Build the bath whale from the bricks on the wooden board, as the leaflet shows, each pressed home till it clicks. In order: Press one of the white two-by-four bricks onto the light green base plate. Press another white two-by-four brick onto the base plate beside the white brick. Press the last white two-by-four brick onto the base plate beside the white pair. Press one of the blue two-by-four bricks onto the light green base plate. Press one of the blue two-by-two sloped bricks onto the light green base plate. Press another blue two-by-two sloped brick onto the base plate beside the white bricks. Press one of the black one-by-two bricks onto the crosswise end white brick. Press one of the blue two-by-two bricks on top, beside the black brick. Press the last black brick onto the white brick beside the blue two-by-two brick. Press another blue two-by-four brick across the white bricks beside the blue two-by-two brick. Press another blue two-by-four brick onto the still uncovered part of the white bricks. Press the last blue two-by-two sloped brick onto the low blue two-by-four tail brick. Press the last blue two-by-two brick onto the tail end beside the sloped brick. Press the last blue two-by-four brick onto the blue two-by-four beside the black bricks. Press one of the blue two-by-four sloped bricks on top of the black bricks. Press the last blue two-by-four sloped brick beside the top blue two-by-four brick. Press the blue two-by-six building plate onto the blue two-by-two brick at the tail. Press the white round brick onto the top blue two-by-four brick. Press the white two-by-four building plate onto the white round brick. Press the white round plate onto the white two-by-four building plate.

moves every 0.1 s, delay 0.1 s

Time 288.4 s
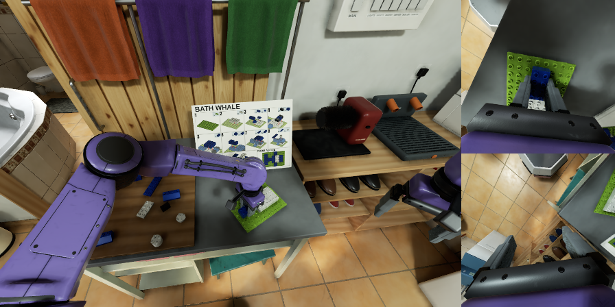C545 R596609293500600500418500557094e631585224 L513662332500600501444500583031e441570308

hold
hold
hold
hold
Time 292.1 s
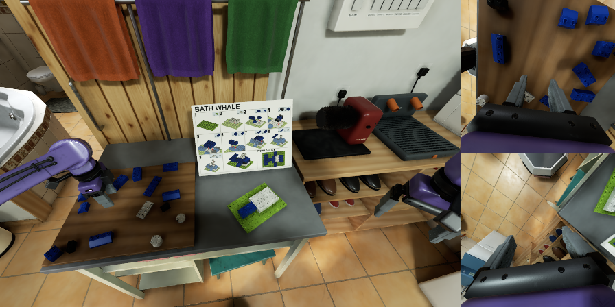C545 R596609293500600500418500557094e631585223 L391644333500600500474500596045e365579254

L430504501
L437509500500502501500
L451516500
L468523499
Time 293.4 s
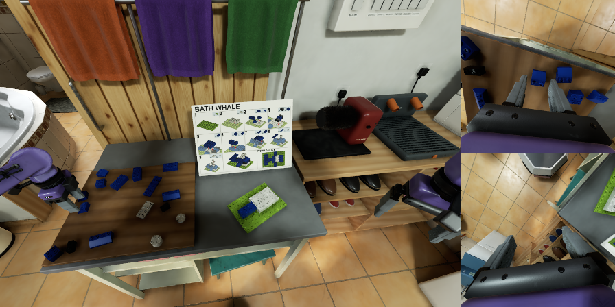C545 R596609293500600500418500557094e631585223 L361653334500600500477500597045e364581251

L501505501
L501510501
L501516501
L500518500
L500516500
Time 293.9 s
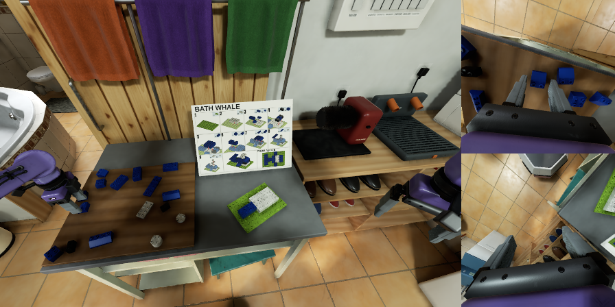C545 R596609293500600500418500557094e631585223 L361656334500600500478500597045e364581252

L500513500
hold
L500504500
hold
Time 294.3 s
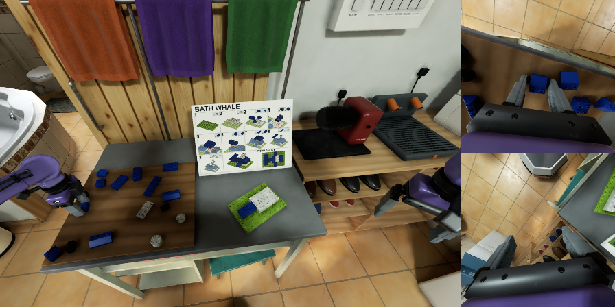C545 R596609293500600500418500557094e631585223 L361660334500600500478500597045e365581254

L500500500500500500460
L500500500500500500460
L500500500500500500463
hold
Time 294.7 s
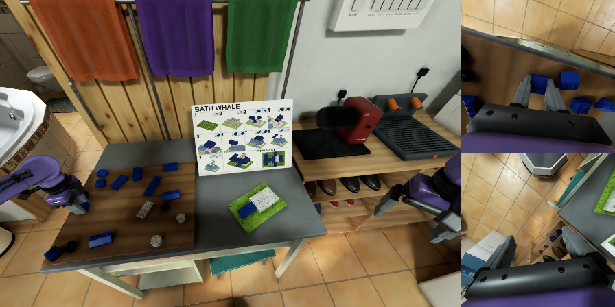C545 R596609293500600500418500557094e631585223 L361660334500600500478500597031e365581254

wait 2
L500491500
L501481500
L504472501
L511468501500501500500
L525471503500502500500
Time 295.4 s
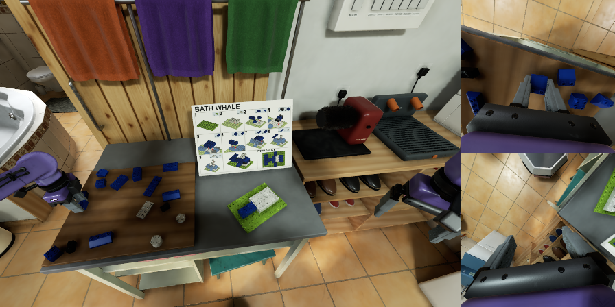C545 R596609293500600500418500557094e631585223 L362655334500600500477500597031e364581252

L540477504500504500500
L554485506500506500500
L563491507499508500500
L568495507499509500500
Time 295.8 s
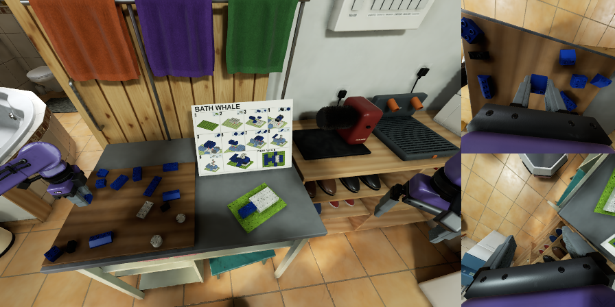C545 R596609293500600500418500557094e631585223 L372648335500600500481500598031e364580252

L569498507500511499500e507489524
L569499507500513499500
L569499507500515499500
L569499508500517499500
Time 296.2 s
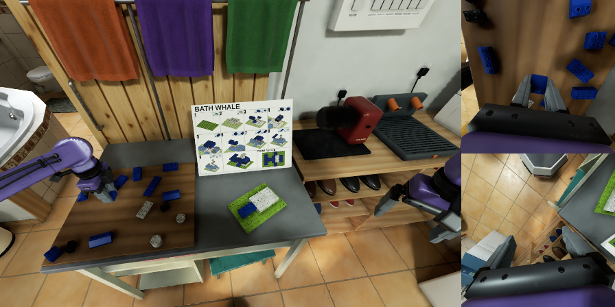C545 R596609293500600500418500557094e631585223 L397646338500600500495500600031e368575262

L570499507500519500500
L569498508500521499500
L570498507500521499500
L569499507500521499500e529488539
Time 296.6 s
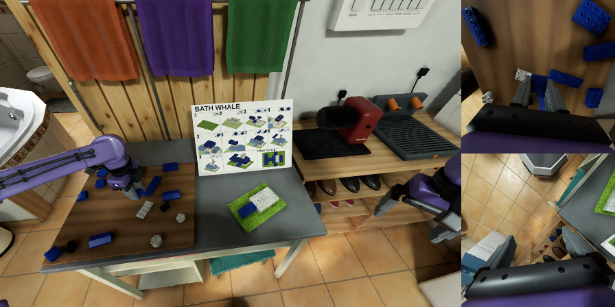C545 R596609293500600500418500557094e631585223 L417646340499600500513500599031e373570272

L569499507501521499500e532492539
L569499507500521500500
L569498508500521499500
L569498508500521499500
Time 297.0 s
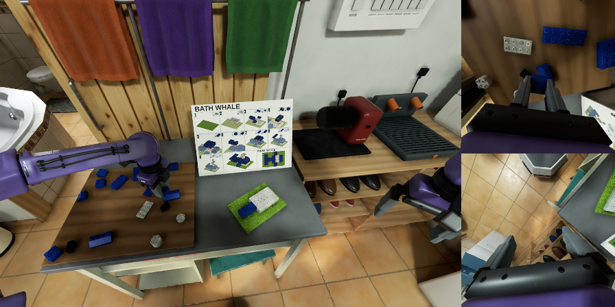C545 R596609293500600500418500557094e631585223 L442646342499600500539501592031e387565288

L569499508501521499500e545498534
L569499508501521499500e547501532
L569499508501520500500e549503529
L569498508500519499500e553504527
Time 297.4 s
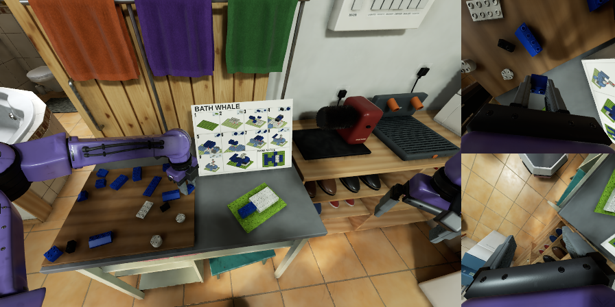C545 R596609293500600500418500557094e630585223 L462645344500600500557501582031e398564296

L569498508500518499500e553506523
L569498508500516499500e556507520
L569498508501514500500e558509516
L569499508501512500500
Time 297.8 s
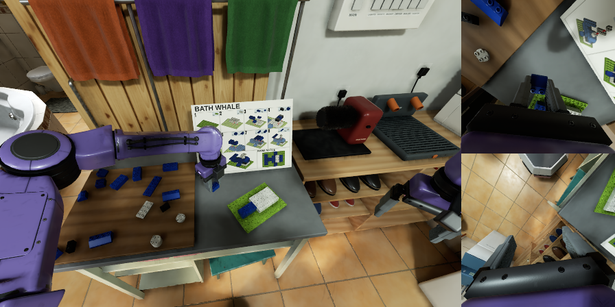C545 R596609293500600500418500557094e630585223 L484645346500600499573501568031e416566304

L568501508501510500500
L564505508501508499500
L558510507501506499500
L543516506
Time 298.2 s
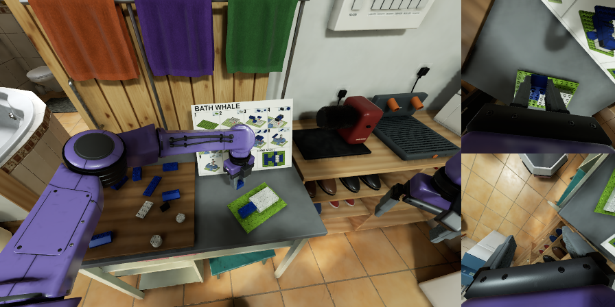C545 R596609293500600500418500557094e630585223 L509645349499600499582501558031e441571308

L528521504e529520498
L513521503
L504517502
L500512502500500500500
